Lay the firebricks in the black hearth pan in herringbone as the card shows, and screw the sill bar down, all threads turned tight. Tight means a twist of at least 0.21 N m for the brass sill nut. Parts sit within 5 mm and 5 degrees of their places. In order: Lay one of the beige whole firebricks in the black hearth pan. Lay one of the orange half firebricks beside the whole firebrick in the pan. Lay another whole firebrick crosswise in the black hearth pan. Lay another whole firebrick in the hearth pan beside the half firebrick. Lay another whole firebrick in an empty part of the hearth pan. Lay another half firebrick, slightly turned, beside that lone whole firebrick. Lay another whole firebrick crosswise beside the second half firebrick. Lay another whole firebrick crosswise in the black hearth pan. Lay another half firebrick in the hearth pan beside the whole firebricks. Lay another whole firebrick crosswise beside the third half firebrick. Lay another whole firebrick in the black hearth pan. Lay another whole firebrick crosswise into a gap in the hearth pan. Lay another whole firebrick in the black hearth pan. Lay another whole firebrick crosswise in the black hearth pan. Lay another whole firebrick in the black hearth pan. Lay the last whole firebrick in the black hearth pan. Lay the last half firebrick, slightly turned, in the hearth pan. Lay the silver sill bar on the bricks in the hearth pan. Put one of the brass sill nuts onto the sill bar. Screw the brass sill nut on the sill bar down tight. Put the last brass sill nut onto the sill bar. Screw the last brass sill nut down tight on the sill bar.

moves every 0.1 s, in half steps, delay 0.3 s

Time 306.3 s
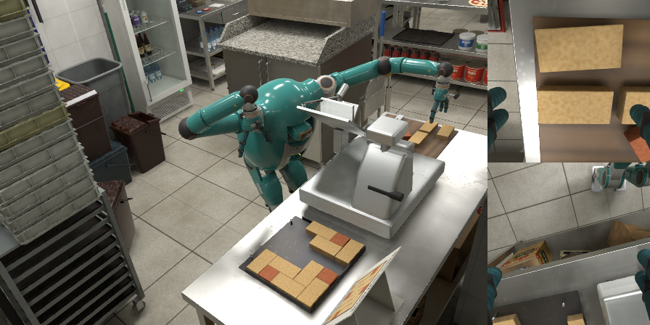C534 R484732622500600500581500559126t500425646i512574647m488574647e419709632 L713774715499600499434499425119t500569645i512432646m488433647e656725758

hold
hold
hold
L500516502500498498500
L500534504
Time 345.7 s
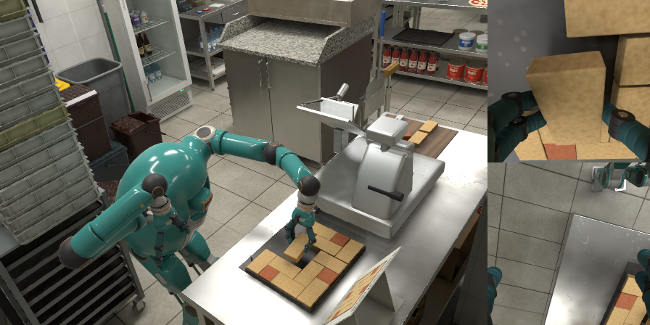C534 R416732489500600500541500591126t500425646i512574647m488574647e355708466 L517780527476595480562499422050t500537646i512469646m488472645e504733608

hold
hold
L500510500498500504500
L500520502494500508500
L500520502
L502516502
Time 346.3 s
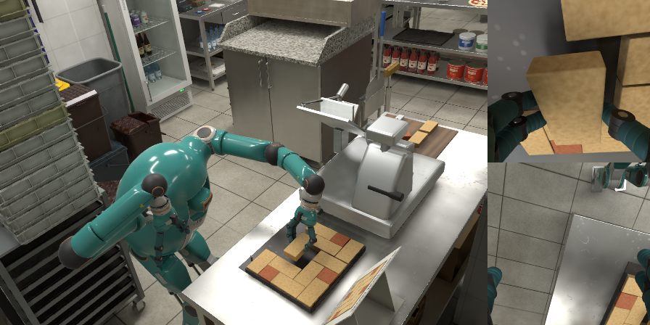C534 R416732489500600500541500591126t500425646i512574647m488574647e355708466 L517780527472594478560499420050t500537646i512469646m488472645e505735609

L500518500
L500522500
L500524500
L500524500
L500514500
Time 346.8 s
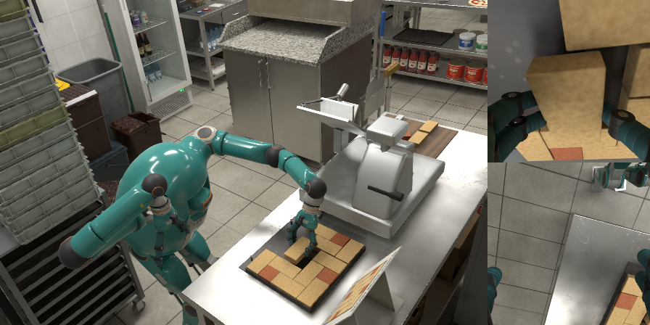C534 R416732489500600500541500591126t500425646i512574647m488574647e355708466 L517786528469592476560499420050t500537646i512469646m488472645e505739610

hold
hold
L500500500t500477495i500517496m500516495
Lt500492499i500506499m500506499
Lt500501500i500499500m500499500
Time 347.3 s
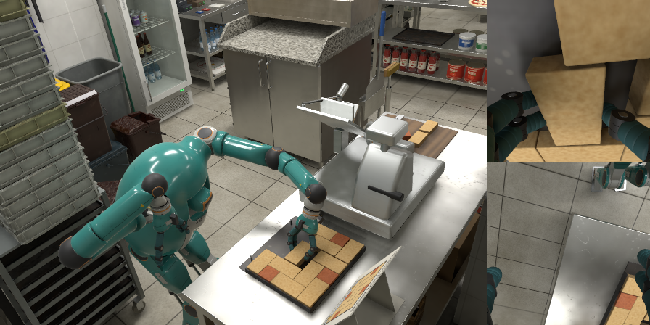C534 R416732489500600500540500591126t500425646i512574647m488574647e355708466 L517791528469592476560499420052t500539646i512468646m488471646e505741610

Lt500502500i500498500m500498500
Lt500503500i500497500m500497500
Lt500504500i500496500m500496500
hold
Lt500501500i500496500m500494500
L500500500500500498500t500498500m500494501
L498498500503496490500
L496496498503490480500
L494492498504486472500
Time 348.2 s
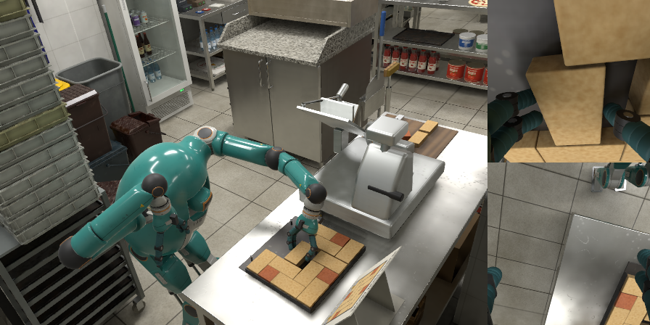C534 R416732489500600500541500591126t500425646i512574647m488574647e355708466 L517791528469592476560499420062t500543646i512463646m488465646e505741610

L494492498506486470500m500499500
L494492496506486470500
L496494496504484470500
L494492496504484468500
L496494496506486470500
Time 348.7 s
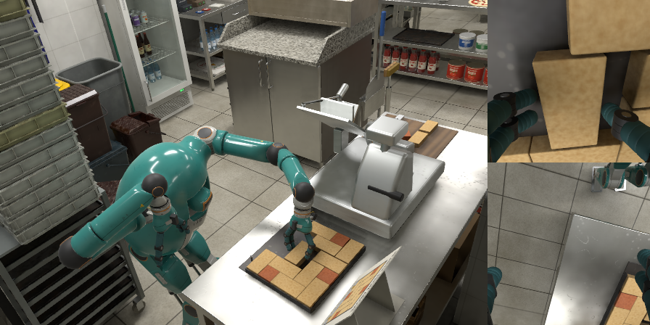C534 R416732489500600500541500591126t500425646i512574647m488574647e355708466 L516789527493597477567488426062t500541646i512462646m488462646e507737614

L505496490505490480500
L513498485503496490500
L519498481500498496500
L521500479
L519500481
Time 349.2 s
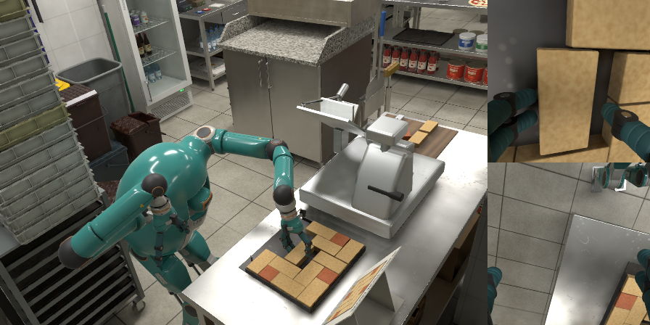C534 R416732489500600500541500591126t500425646i512574647m488574647e355708466 L517788525518597482571474434063t500541646i512461646m488461646e505732610

L515500487
L508500492
hold
hold
hold
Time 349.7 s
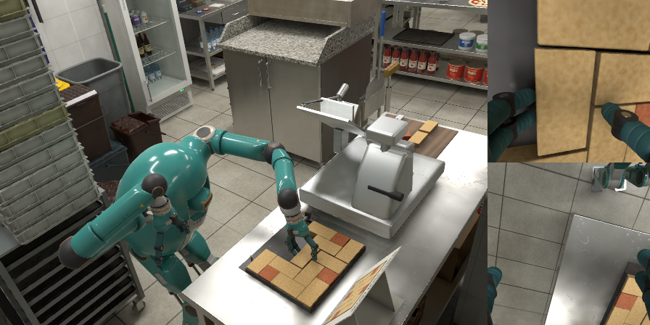C534 R416732489500600500541500591126t500425646i512574647m488574647e355708466 L522788521519596482571473434063t500541646i512461646m488461646e503732606

L496480508
L491462521
L489452555502498502500
L484454591504496504500
L483454613504496504500
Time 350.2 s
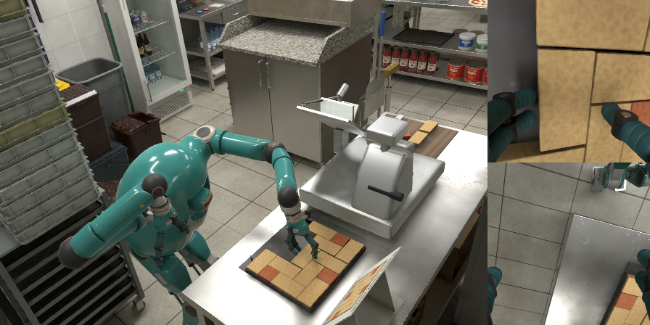C534 R416732489500600500541500591126t500425646i512574647m488574647e355708466 L521783523520596481571473435063t500541646i512461646m488461646e504730608

L485458623506496504500
L482462625506496506500
L482464625506494506500
L482466625506494506500
L482470627506496506500
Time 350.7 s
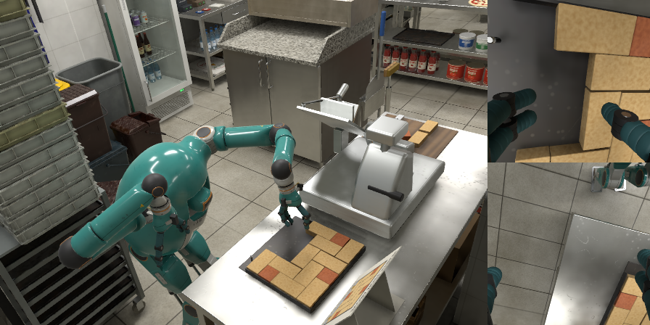C534 R416732489500600501541500591126t500425646i512574647m488574647e355708466 L517771552517597485574477437063t500541646i512461646m488461646e512724635

L482474629506496506500
L484476629506494506500e471474618
L484478627506494506500
L482482627506496508500
L482486629506496508500
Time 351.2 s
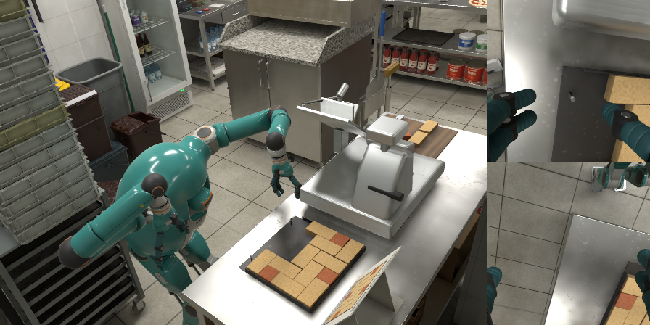C534 R416732489500600501541500591126t500425646i512574647m488574647e355709466 L512763588514599490578483440063t500541646i512461646m488461646e509718667

L484488631504494506500
L484492631504494506500
L484496631506496506500
L484498629506496506500
L484502629504494506500
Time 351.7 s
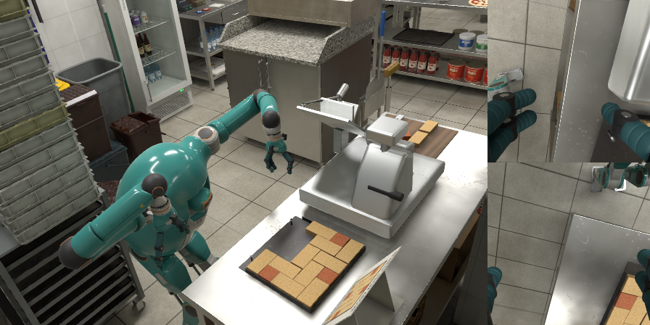C534 R416732489500600501541500591126t500425646i512574647m488574647e355709466 L507759623509599494582489443063t500541646i512461646m488461646e488712700

L484506629504494506500e367470554
L484508629504494506500
L487512623504496506500
L487514617506496504500
L488512591504496502500
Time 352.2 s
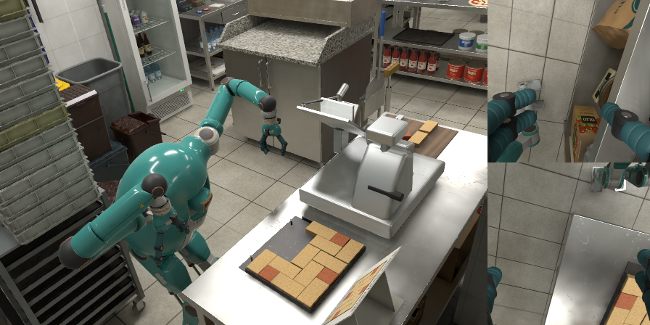C534 R416732489500600501541500591126t500425646i512574647m488574647e355709466 L503760659503600497585496447063t500541646i512461646m488461646e452703717

L492508562504496502500e462500504
L496504532
hold
hold
hold
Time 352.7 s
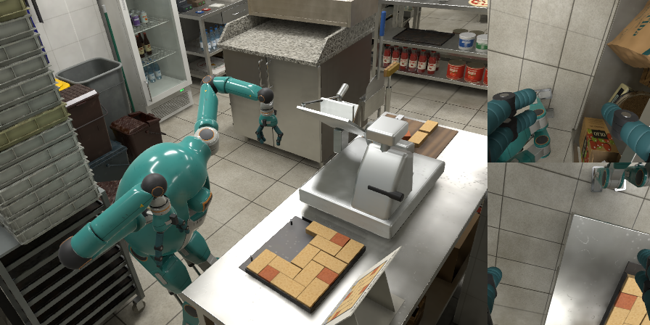C534 R416732489500600500541500591126t500425646i512574647m488574647e355709466 L500763681500600500587500450063t500541646i512461646m488461646e436701719

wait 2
B500501500
B501503499
B501506498
B502508498
B502510497
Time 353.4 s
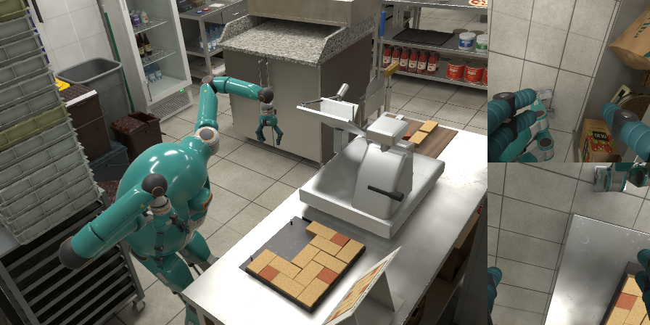C534 R416732490500600500541500591126t500425646i512574647m488574647e355709466 L500763681500600500587500450063t500541646i512461646m488461646e436701719

B503512496
B503514496
B504516495
B504518494
B504520494
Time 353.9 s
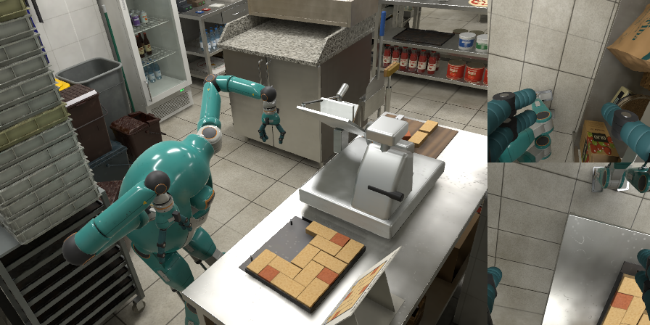C534 R418732494500600501542500591126t500425646i512574647m488574647e357709472 L504763684501600500586500449063t500541646i512461646m488461646e441701724

B505522494
B506524493
B506526492
B506528492
B506529491
